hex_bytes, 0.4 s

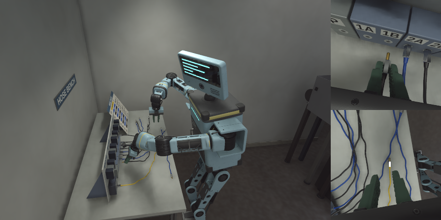R -67 857 1363, -2 100 10, 99 0 12, 24. L -269 1012 1065, -50 86 -9, -15 2 99, 14. Base. Camera 1085, 0 49 87, 100 -1 0

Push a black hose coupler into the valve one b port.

800800800800800800C6F8228028287FA80280EFFF800800800
